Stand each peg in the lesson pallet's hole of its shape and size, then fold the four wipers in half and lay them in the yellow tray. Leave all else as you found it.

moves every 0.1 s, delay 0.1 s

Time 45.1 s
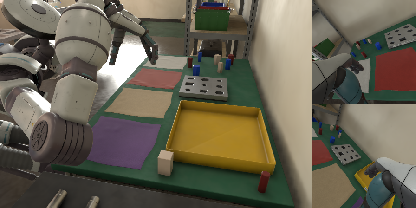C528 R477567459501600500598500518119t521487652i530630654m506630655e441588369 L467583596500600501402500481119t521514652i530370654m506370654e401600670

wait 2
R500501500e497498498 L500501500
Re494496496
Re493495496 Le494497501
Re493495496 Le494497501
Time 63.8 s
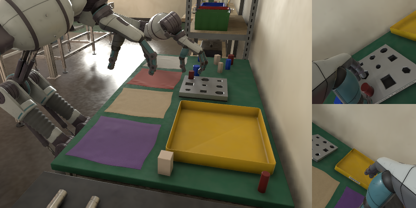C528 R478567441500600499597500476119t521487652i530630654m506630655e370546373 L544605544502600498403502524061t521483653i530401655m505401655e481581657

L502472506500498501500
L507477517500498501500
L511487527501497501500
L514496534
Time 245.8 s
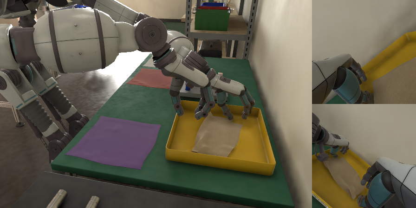C528 R523589406501600500600499490031t521532653i530583655m506583654e385533380 L575618449533594492413534536030t521467653i529416654m506417654e485559566

hold
hold
R503501501501500499500 Lt500501500
R506502502503501498500
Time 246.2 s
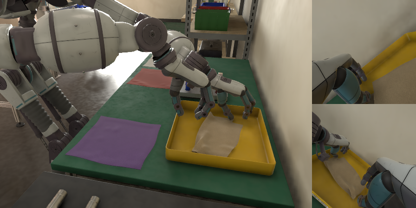C528 R523589406501600500600499491031t521532653i530583655m506583654e385534380 L575618449533594492413534536031t521468653i529416654m506417654e485559566

R510504503505501497500
R513505504506501495500e503504502
R516506506507501493500e503505502
R518506507508502492500
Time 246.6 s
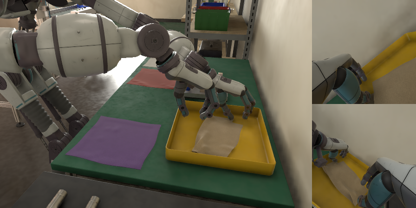C528 R529590409508599508599493489031t521532653i530583655m506583654e386535381 L575618449533594492413534536031t521468653i529416654m506417654e485559566

R521508508510502491500
R523508509511502490500
R523510509511503490500
R523510509510503490500
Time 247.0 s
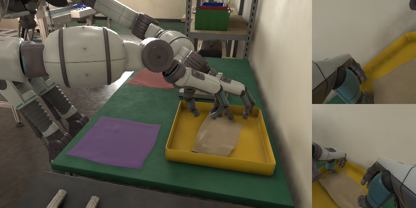C528 R538593413521595522597483484031t521532653i530583655m506583654e389541383 L575618449533594492413534536031t521467653i529416654m506417654e485559566

R523510509510503490500
R522510510511502489500
R520513513511502489500
R517515514510503490500
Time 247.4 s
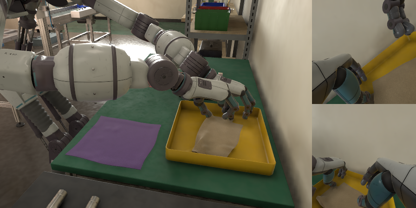C528 R548597418535587535593472477031t521532653i530583655m506583654e392548387 L575618449533594492413534536031t521467653i529416654m506417654e485559566

R514516517510503491500 Lt501500500
R512518518509502491500
R512518520506501494500
R512517520
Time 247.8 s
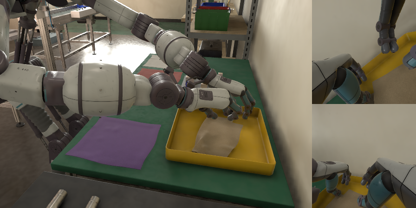C528 R554604426545578545589465471031t521532653i530583655m506583654e394557391 L575618449533594492413534536030t522467653i529416654m506417654e485559566

R510517518
R508519514
R505519507
R502517504
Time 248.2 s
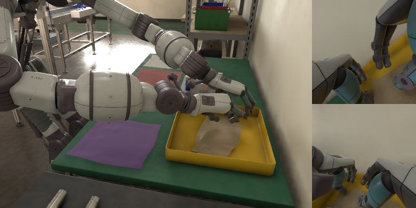C528 R558611432545577545589465471031t521532653i530583655m506583654e398563396 L575619449533594492413534536030t522467653i529416654m506417654e485559566

R501513501
R500510500 Lt500501500
hold
R500502500
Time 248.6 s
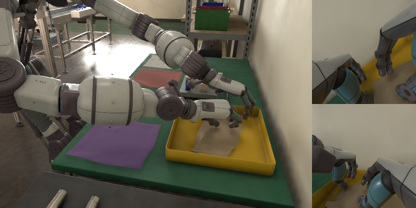C528 R558615432545577545589465471031t521532653i530583655m506583654e399565397 L575619449533594492413534536030t522467653i529416654m506417654e485559566

Lt499501501
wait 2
R500503500
R500506500 Lt499502500
R500507500
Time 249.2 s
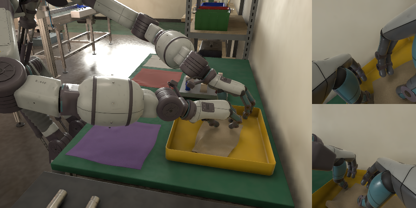C528 R558616432545577545589465471031t521532653i530583655m506583654e399565397 L575618449533594492413534536030t521467654i529416654m506417654e485559566

R501505500
R500504500
R500504500
R499504500
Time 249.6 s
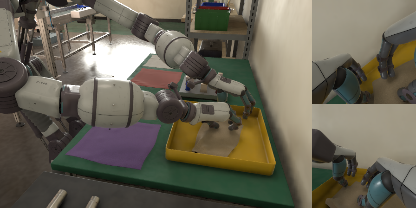C528 R558617432545577545589465471029t522534653i530583655m506583654e399565398 L575618449533594492413534536030t521467653i529416654m506417654e485559566

R499503501
R498503502
R497503503t498497501 Lt500502500
R496503504t498496501
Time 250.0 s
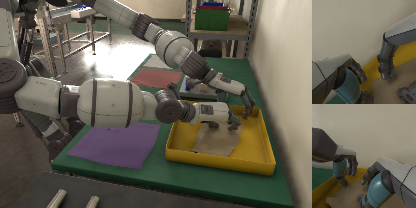C528 R557618433545577545589465471028t522535653i530583655m506583654e398566398 L575618449533594492413534536030t521467653i529416654m506417654e485559566

R495502504t498495501
R495502504
R495503503t497494501
R495503504t497494501
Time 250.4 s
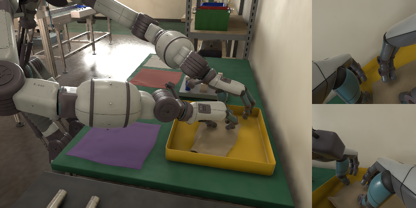C528 R555617434545577545589465471028t522535653i530583655m506583654e396568398 L575618449533594492413534536030t521467653i529416654m506417654e485559566

R495503504t497493501
R495503504
R494504504t497493501
R495504504
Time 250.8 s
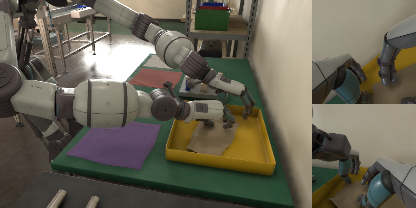C528 R553617435545577545589465471029t522534653i530583655m506583654e394569398 L575618449533594492413534536031t521467653i529416654m506417654e485559566

R496504504t497492501
R497504503
R497504502
Rt498492500 Lt501501500
